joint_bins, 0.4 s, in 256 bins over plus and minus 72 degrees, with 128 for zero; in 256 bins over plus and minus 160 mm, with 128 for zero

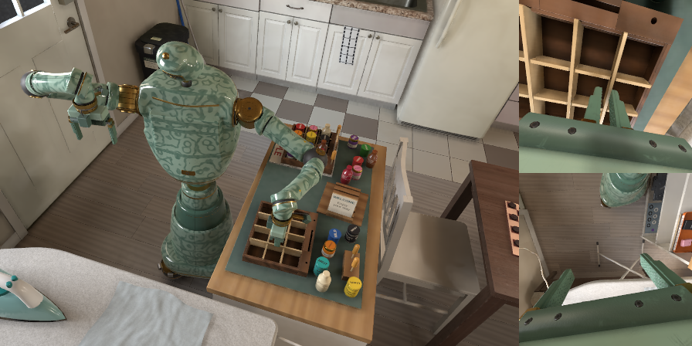R joints 135 56 -89 118 -107 139 -165, 332 -245 337, 0 0 -100, 0 100 0, 110. L joints 60 64 -50 98 118 -124 -28, 466 407 70, 1 1 -100, 99 -14 1, 14. Torso joints 361. Base. Camera 1227 354 1149, -71 -3 -70, -11 99 6

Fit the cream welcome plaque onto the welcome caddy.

128 128 128 128 128 128 128 255 119 155 137 138 137 139 107 33 128 128 128 128
